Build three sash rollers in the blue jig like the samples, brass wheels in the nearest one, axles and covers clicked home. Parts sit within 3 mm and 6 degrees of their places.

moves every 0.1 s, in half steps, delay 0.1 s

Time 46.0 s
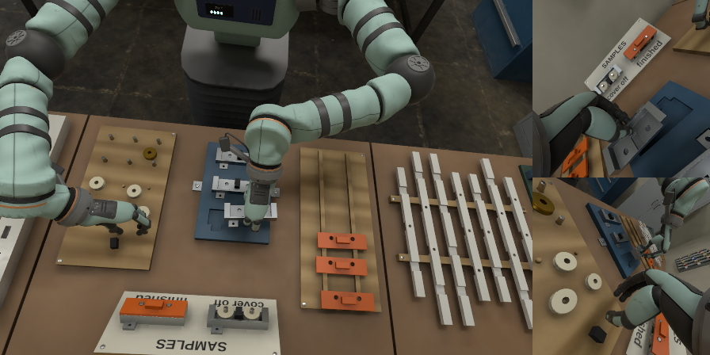C564 R442659292504598480599499515025t513520604i520558605m506558605e401619365 L501656300499600499504501600000t513467605i520456605m504457605e572607354

R480500490 L480514500
L498502502
hold
hold
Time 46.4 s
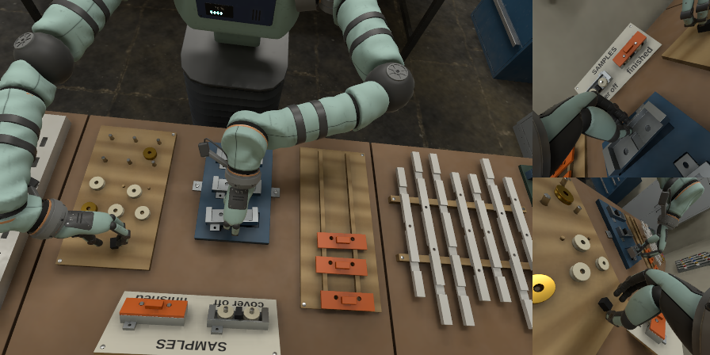C564 R435659287505597478598499518025t513520604i520558605m506558605e405618363 L494660299498600499504501600000t513467605i520456605m504457605e565610353

hold
R500496504
hold
Lt500482492i498508496
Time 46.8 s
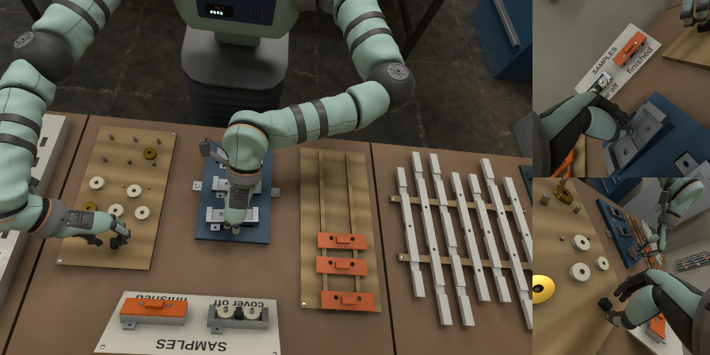C564 R435659287504597478598500518025t513520604i520558605m506558605e405618363 L494660299498600499504501600000t513467605i520456605m504457605e565610353

hold
hold
L502500504496508506500
L504506504492516510500
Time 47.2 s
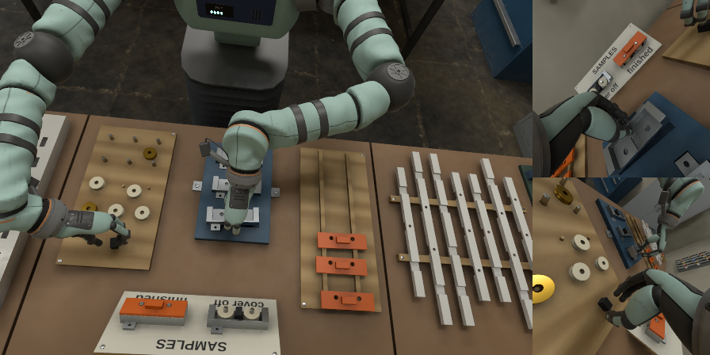C564 R435659287504597478598500518025t513520604i520558605m506558605e405618363 L494660299498600499504501600000t512467604i519456605m504457605e565610353

L504506504494512508500
L504504504
L502502504
L502498506
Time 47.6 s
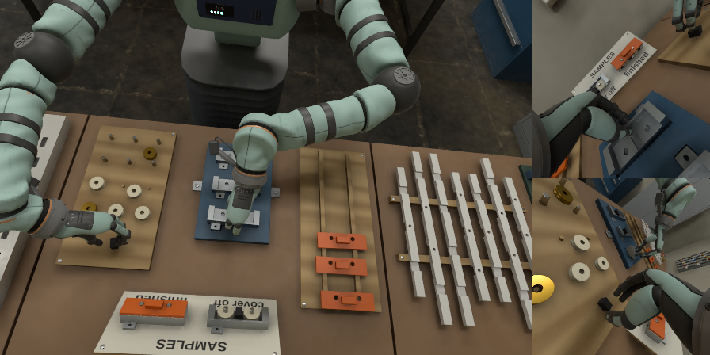C564 R435659287504597478598500518025t513520604i520558605m506558605e405618363 L495662299493600495512506599000t512467604i519456605m504457605e570612354

L504496506
L506498506502500498500
L502500504504500496500
L500502502508500496500
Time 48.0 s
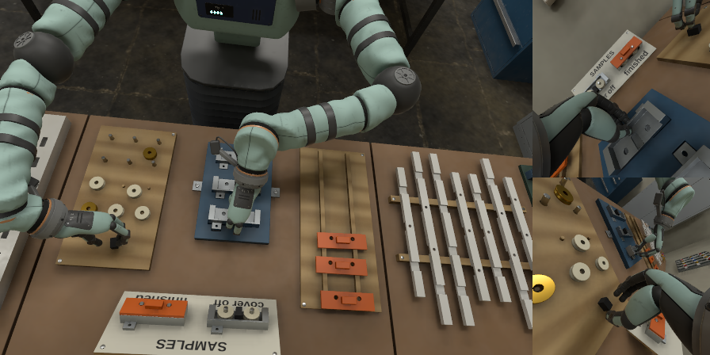C564 R435659287504597478598500518025t513520604i520558605m506558605e405618363 L495662300493600496512505599000t512466604i519455605m504456605e570613354

L498504500510500496500
R502496506 L498504500508500498500t500484493m500509495
L500500502504500498500
hold
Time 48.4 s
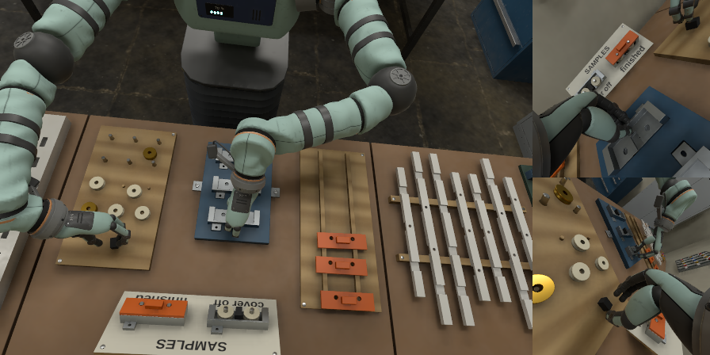C564 R435659287504597478598500518025t513520604i520558605m506558605e405618363 L495664299496600502512499599000t512466604i519455605m505456605e568612353

L500496502
hold
R502498506t500502500i500498500m500498500 Lt500487495i499506498m499506497
R502506506t500504500i500495500m500496500 Lt500495498i500502499m500502499
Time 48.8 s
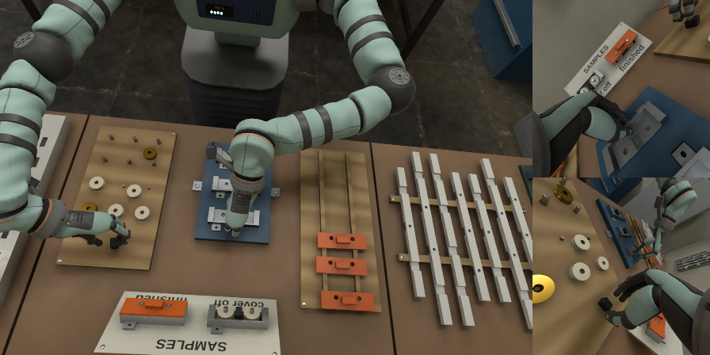C564 R435659287504597478598500518025t513520604i520558605m506558605e405618363 L495664299497600503512498599000t512467604i519455605m505457605e567612353

R502514506500498500500 Lt500501500i500499500m500499500
R502516504t500503500i500495500m500496500 Lt500501500i500499500m500499500
R502514504t500503500i500496500m500496500 L502494502t500502500i500498500m500498500
R502508506m500496500 L502490502t500502500i500498500m500498500
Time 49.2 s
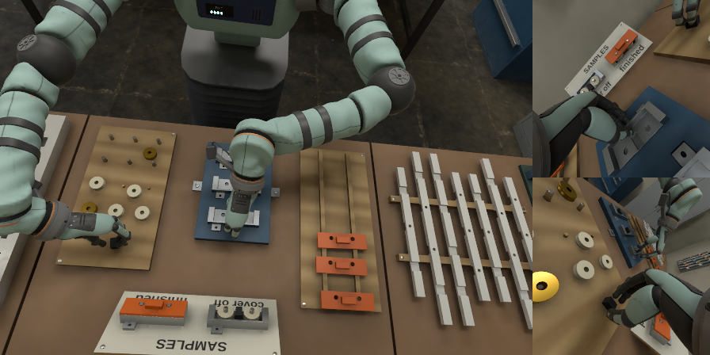C564 R435662288504598478598500518018t513524604i520553605m506555605e406619363 L495664299497600503512498599001t512468605i519454605m505455606e567612353

R500504506t500503500 L502486504t500505500i500494500m500493500
Rt500503500 L500478504t500507500i500493500m500492500
Rt500499500m500500501 L500474502t500505500
Rt500503499i499497499m500498499 L500482502
